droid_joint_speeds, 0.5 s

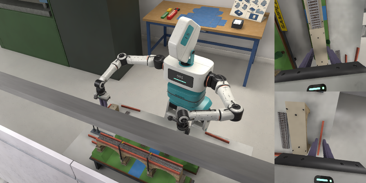R joints 81 74 -92 79 -91 79 -4, 450 -526 45, 0 0 -100, 16 -99 0, 21. L joints 97 44 -91 95 95 -93 -29, 489 222 164, 0 0 -100, -99 -17 0, 56. Torso joints 355. Base. Camera 1363 680 1444, -57 -51 -64, -62 78 -8

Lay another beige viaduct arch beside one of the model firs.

[0.00, 0.00, 0.00, 0.00, 0.00, 0.00, 0.00, 0.84, -0.03, 0.00, -0.01, 0.00, -0.02, 0.02, 0.00, 0.47, 0.000, 0.000, 0.000, 0.000]
